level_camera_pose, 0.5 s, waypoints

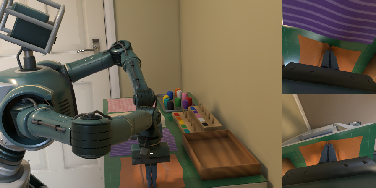R -1 569 1112, 0 100 0, -100 0 -6, 2. L -12 569 1313, 0 100 0, 100 0 7, 2. Base. Camera 582, -1 25 97, 100 6 0
R500642528500600500400500494002 L497642578500600500600500507002 B500500500

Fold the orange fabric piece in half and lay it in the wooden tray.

R500636528500600500400500494004 L497636578500600500600500507004
